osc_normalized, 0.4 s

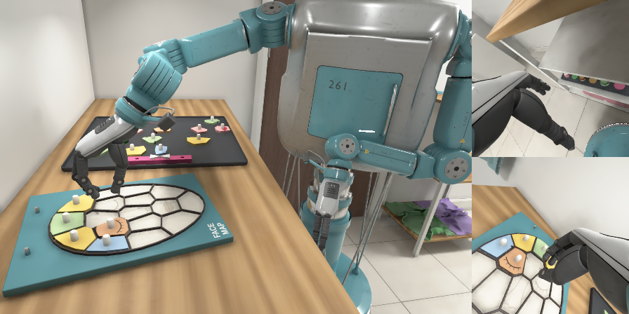R 575 -420 877, 1 0 -100, 64 -77 1, 18, tips 15 31 125, 24 64 126, 7 63 125. L 269 -21 681, -13 0 -99, -99 0 13, 96, tips 15 12 123, 21 -106 124, 4 -106 125. Base. Camera 975 -53 1181, -87 -26 -42, -31 95 6

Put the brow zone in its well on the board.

[-0.485, -0.356, 0.002, -0.002, 0.006, 0.592, 0.62, 0.000, 0.000, 0.000, 0.000, 0.000, 0.000, 0.000, 0.000, 0.000, 0.000, 0.000, 0.000, 0.000, 0.000, 0.000, -1.00, 0.000, 0.000, 0.000, 0.000, 0.000, 0.000, 0.000, 0.000, 0.000, 0.000, 0.000, 0.000]
